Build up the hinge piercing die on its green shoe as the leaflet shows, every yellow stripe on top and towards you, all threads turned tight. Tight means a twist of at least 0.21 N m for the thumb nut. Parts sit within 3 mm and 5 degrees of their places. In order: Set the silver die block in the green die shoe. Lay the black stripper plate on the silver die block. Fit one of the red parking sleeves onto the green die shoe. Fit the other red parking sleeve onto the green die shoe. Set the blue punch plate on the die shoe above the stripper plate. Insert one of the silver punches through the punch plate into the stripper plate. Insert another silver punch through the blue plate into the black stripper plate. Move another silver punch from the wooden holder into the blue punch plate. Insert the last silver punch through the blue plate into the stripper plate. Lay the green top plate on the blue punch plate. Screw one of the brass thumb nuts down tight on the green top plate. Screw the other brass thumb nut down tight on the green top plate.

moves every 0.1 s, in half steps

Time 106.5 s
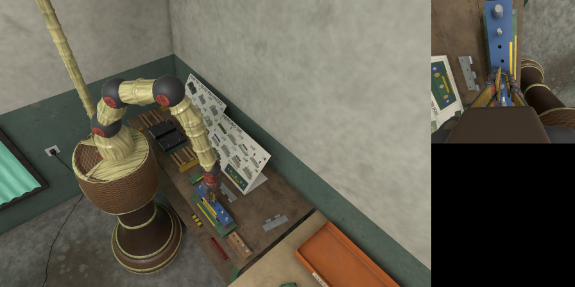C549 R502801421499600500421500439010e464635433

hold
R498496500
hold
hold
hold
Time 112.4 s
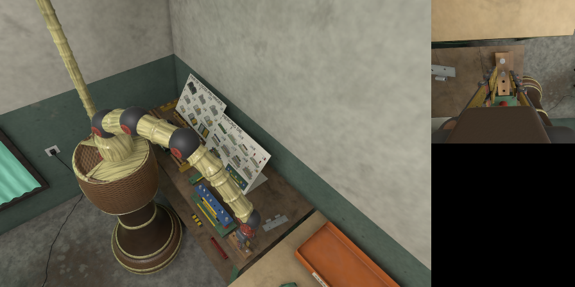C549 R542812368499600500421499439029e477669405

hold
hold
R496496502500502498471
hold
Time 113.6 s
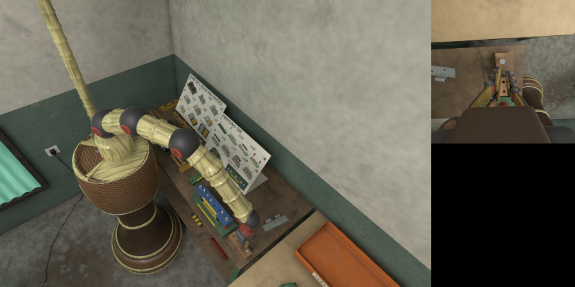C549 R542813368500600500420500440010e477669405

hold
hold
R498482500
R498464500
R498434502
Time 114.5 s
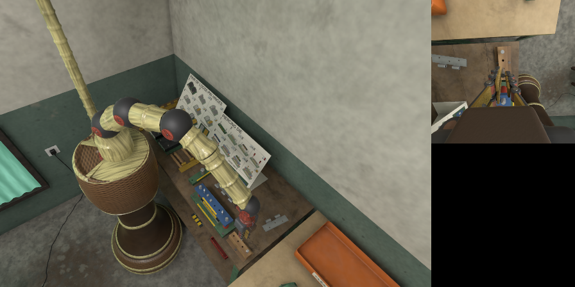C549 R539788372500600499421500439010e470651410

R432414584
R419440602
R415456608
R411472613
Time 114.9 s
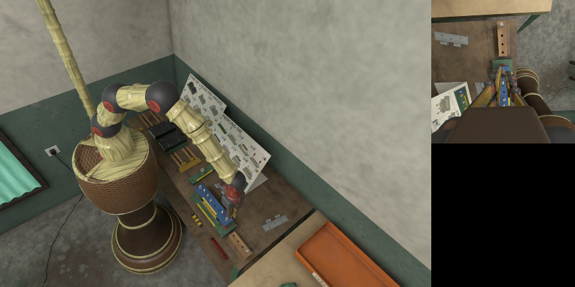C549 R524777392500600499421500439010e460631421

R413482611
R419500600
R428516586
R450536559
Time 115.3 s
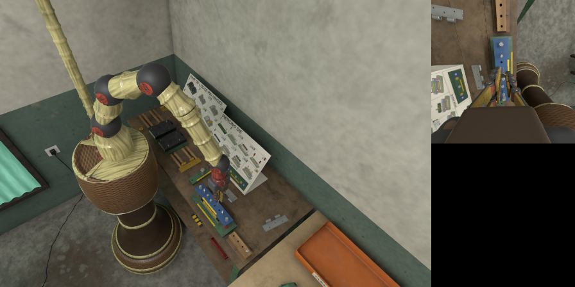C549 R511777410500600499421499439010e453622431

R469544535
R486542516
R494528506
R496514502
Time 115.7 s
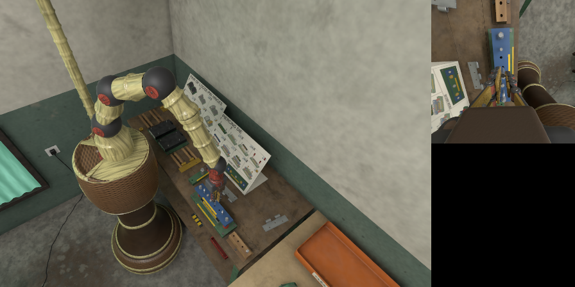C549 R507786414499600500421499439010e456626432

R494508502
hold
hold
hold
hold
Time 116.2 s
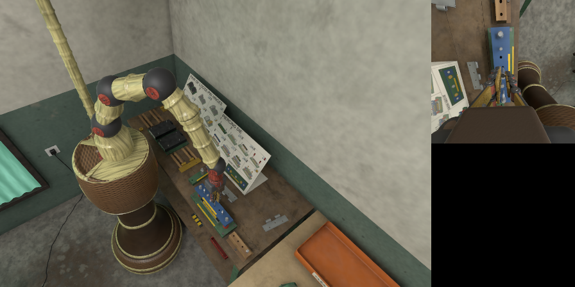C549 R507787414499600500421499439010e457627432

hold
R498498500
R498502500
R498506502
R498510502
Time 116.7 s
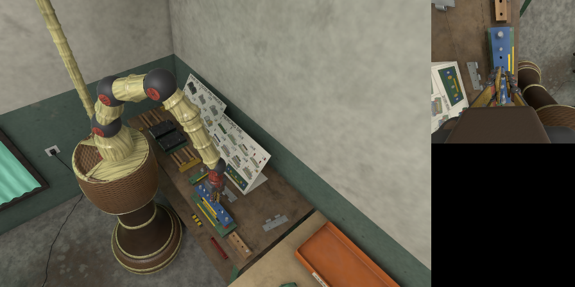C549 R507788414499600500421499439010e458628432

R498510500
R498510500
R498508500
R498508502
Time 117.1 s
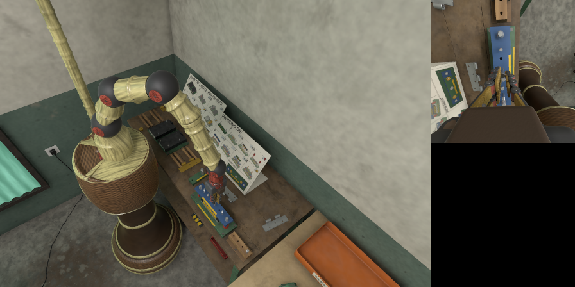C549 R507791414499600500421499439010e459629431

R496508502
R496508502
R496508500
R498508500
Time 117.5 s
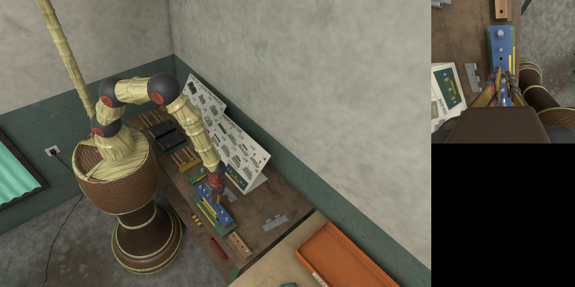C549 R507793414499600500421499439010e460631431

R498510500
R498510500
R498510500
R498508500
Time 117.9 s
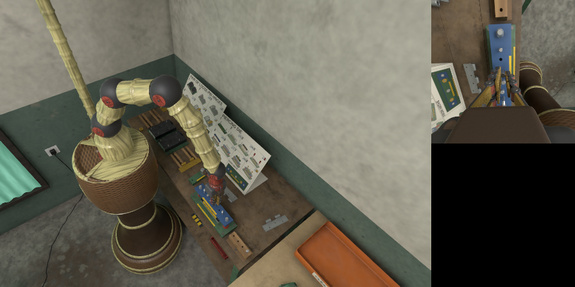C549 R507795414499600500421499439010e462633430

R498508500
R498508500
R498510500
R498510500
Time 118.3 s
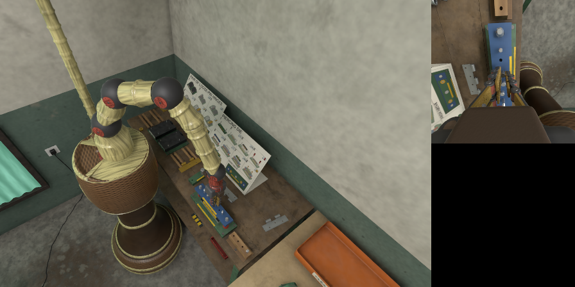C549 R507798414499600500421499439010e463635430

R498510500
R498508500
R498508500
R498506500
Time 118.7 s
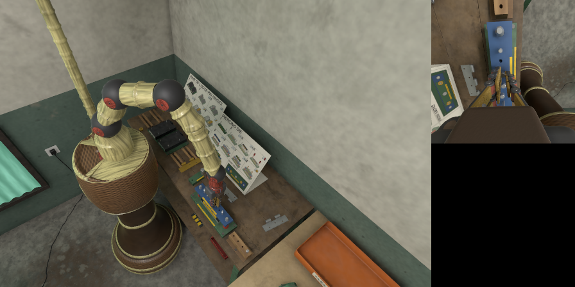C549 R507800414499600500421499439010e464637429

R498504500
hold
R498500500
hold
hold
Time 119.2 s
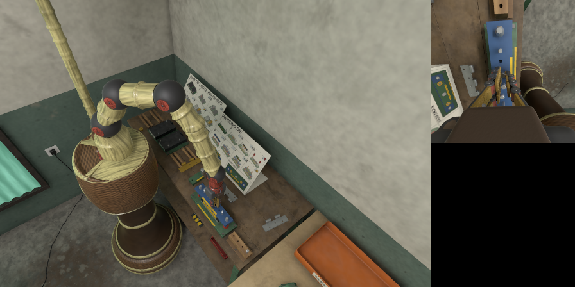C549 R507801414499600500421499439010e464637429

R498496500
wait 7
R496496500500500500510
R496496500500500500509
hold
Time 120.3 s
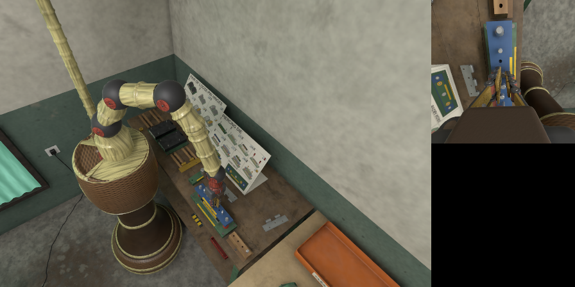C549 R507801414499600500421499439010e464637429

R498496502
hold
hold
hold
hold
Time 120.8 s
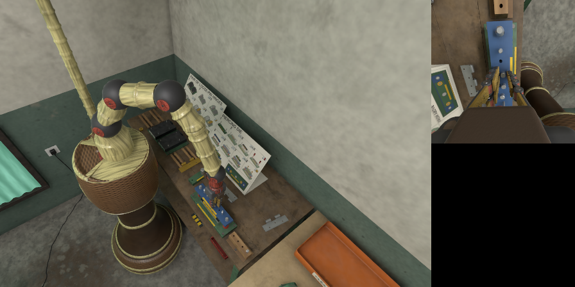C549 R507801414499600500421499439019e464637429

R496488500500500500510
R498476498
R506454490
R515444478
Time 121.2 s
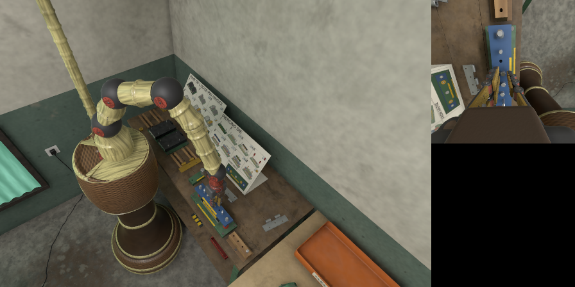C549 R508795413499600500421499439019e462634430

R535450453
R554470430
R571494410500500500500
R577514400
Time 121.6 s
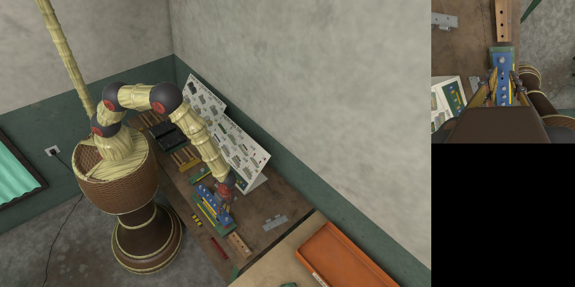C549 R520791398499600500421499439029e463635424

R577524398
R577524398
R575524400
R571526404
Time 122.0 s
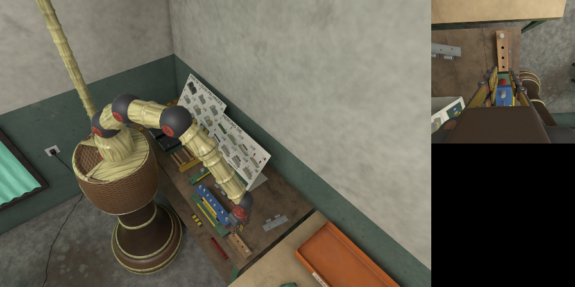C549 R534796380498600501421499439029e470650413

R564526416
R556524428498500496500
R544522445
R531522459
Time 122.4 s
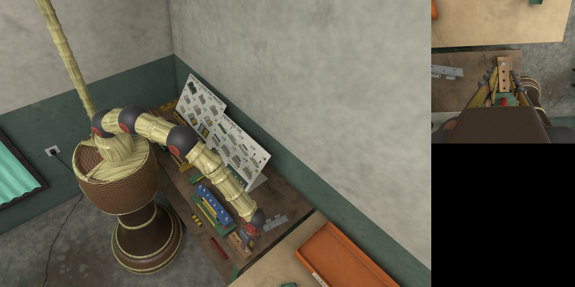C549 R545802365499600501421500439029e475665405

R515520478
R506516490
R500510500
R496506502
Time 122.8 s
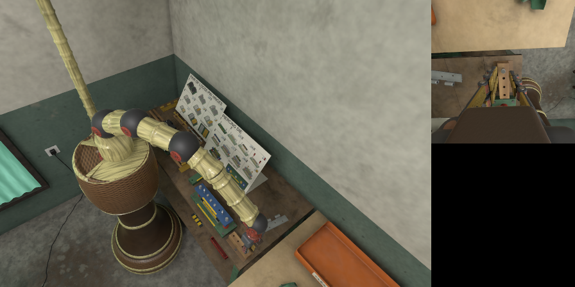C549 R548806361499600500421500439029e476671403

hold
R496498500
R498496500
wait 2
R496502502
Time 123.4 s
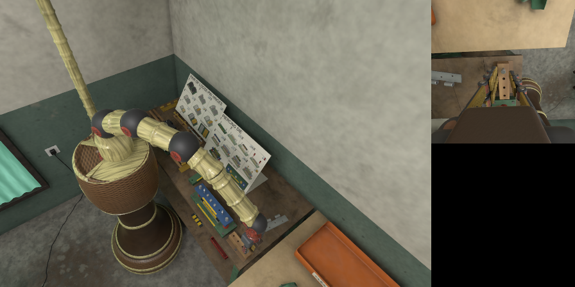C549 R548807361500600500421500439029e476671403

R496510500
R496520500
R496522500
R496518502
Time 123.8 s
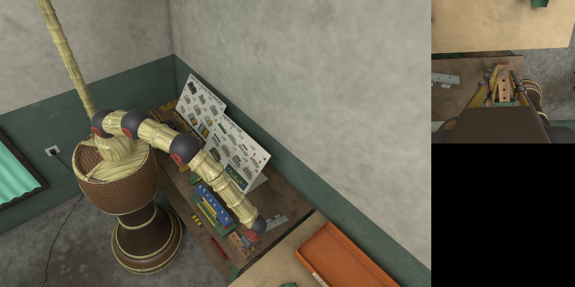C549 R548811361500600500421500439029e477674403

R496510502
hold
hold
R498496500500500500471
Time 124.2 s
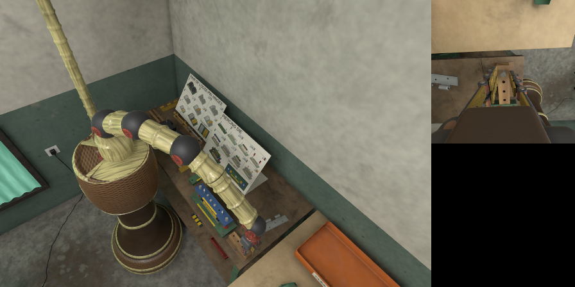C549 R548813361500600500421500439029e477676403

R498496500
hold
hold
hold
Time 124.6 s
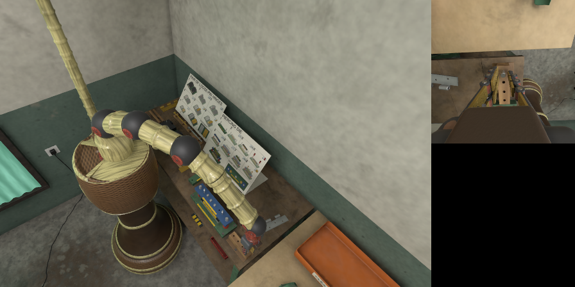C549 R548813361499600500421500439023e477676402

hold
hold
hold
hold
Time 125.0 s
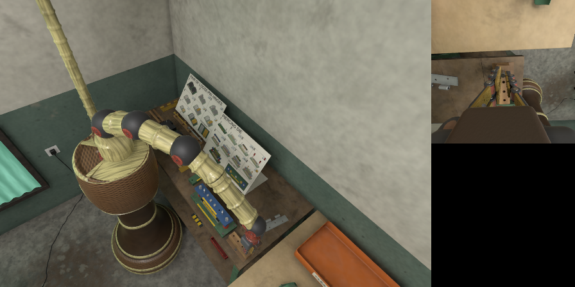C549 R548813361499600500421500439010e477676402

hold
hold
hold
R496484502
R496468502
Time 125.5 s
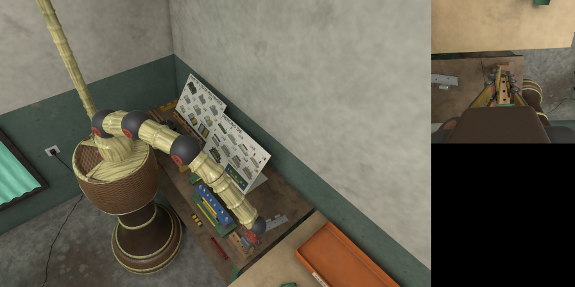C549 R548812361500600500421500439010e477675403

R496442502
R494422506
R481412525
R465412547
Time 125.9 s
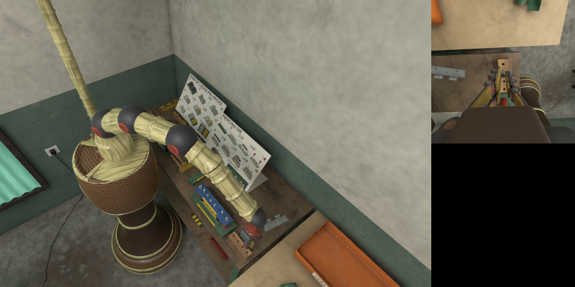C549 R547799363500600500421500439010e474664405

R446416570
R434418586
R429426596
R427430598
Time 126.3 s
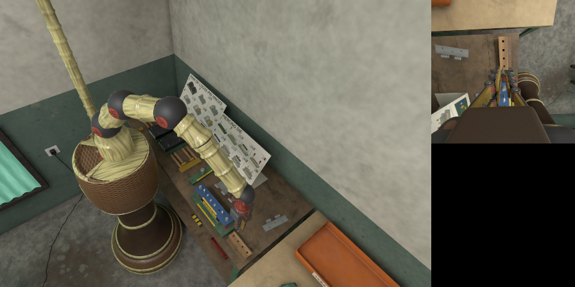C549 R533782381501600499421500439010e466642415

R427436598
R427442596
R431458592
R436480582
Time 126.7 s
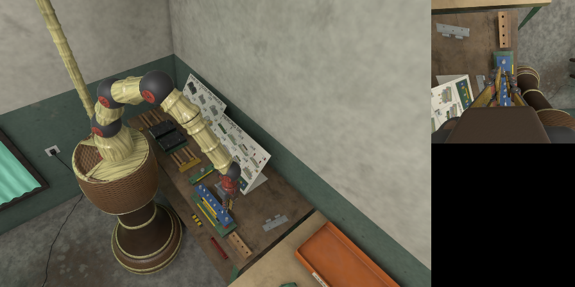C549 R520772400500600499421500439010e456626426

R450514565
R461542549
R477558529
R488554514
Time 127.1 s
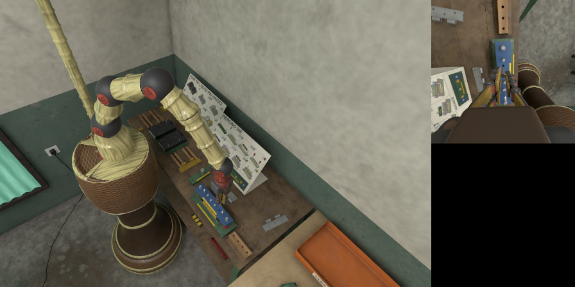C549 R514781408499600500421499439010e456626430

R494540504500500500500
R494524502
R494512502
R496504502
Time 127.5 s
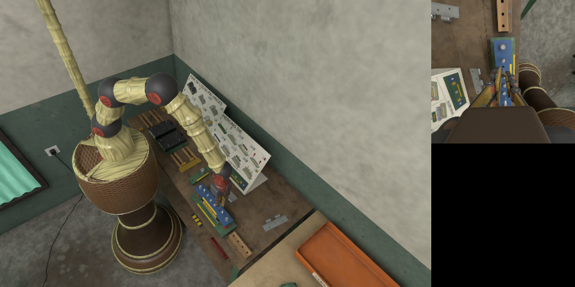C549 R513787409499600500421499439010e459630429

R498500502
hold
hold
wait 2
R498498500
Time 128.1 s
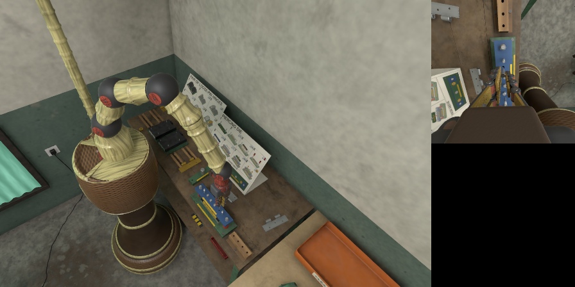C549 R513787409499600500421499439010e459630429

R498502500
R498506498
R498508500
R496510500
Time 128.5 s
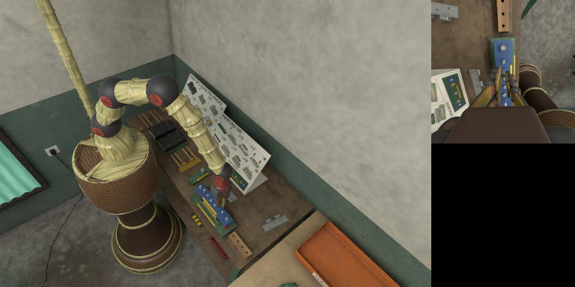C549 R513788408499600500421499439010e460631429

R496510502
R496508500
R498508500
R496508500
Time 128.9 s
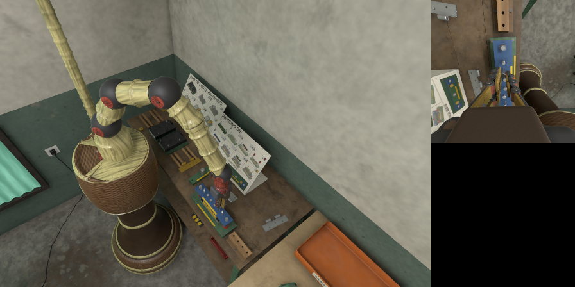C549 R513791408499600500421499439010e461633428

R496508502
R496508502
R498510502
R498510500
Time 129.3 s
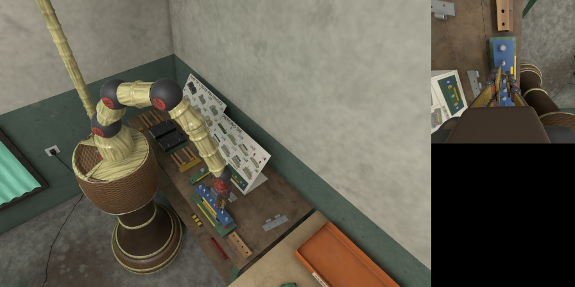C549 R513794408499600500421499439010e462635428

R498508500
R498508500
R498508500
R498508500
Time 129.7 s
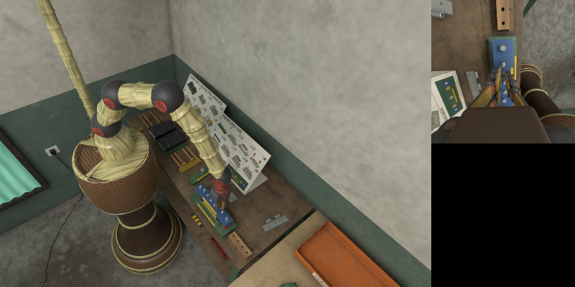C549 R513796408499600500421499439010e463636427

R498508500
R498510500
R498510502
R498508502
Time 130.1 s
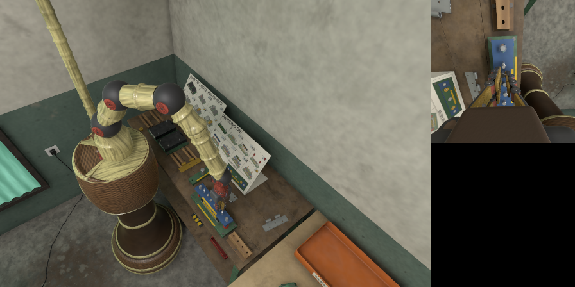C549 R513799408499600500421499439010e464638427

R498508502
R498508500
R498508500
R498504500
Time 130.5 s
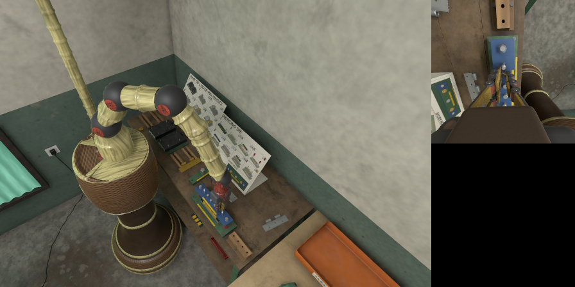C549 R513801408499600500421499439010e465640427

hold
R498496500
hold
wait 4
R498496502500500500510
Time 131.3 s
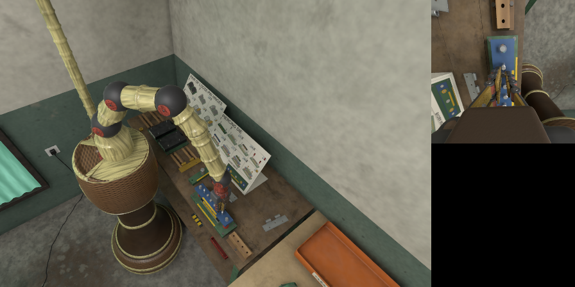C549 R513801408499600500421499439010e465640427

R498496502500500500509
hold
hold
hold
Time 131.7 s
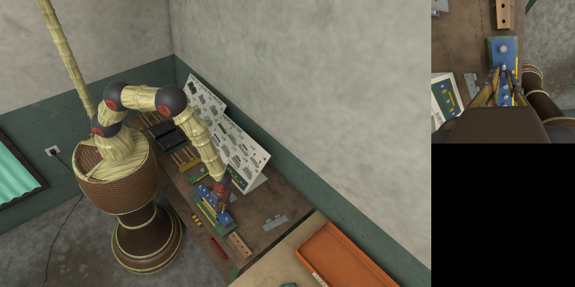C549 R513801408499600500421499439019e465640427

hold
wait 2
R498482500500500500540
R496468506500496500540
R489456526500484498540
